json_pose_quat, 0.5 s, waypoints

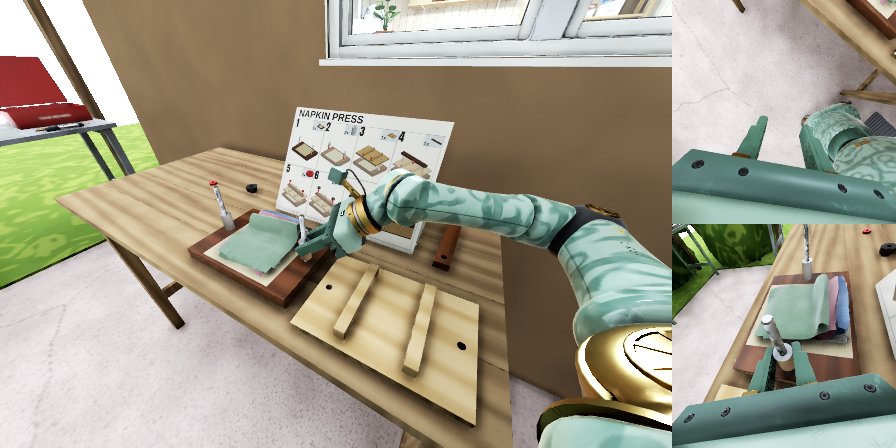R 549 -191 75, 56 60 -57, 73 -68 0, 23. L 449 190 210, 17 0 -99, -63 -77 -11, 45. Base. Head -34 36. Camera 236 -50 367, 67 -46 -58, -57 -82 0
{"right": {"position": [0.549, -0.191, 0.075], "rotation": [0.185, -0.814, -0.353, -0.423], "gripper": 0.023}, "left": {"position": [0.449, 0.190, 0.210], "rotation": [0.029, -0.937, 0.338, -0.079], "gripper": 0.045}, "base": [0.000, 0.000, 0.000], "head": [-0.602, 0.621]}

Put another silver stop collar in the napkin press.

{"right": {"position": [0.550, -0.191, 0.062], "gripper": 0.000}, "head": [-0.601, 0.621]}
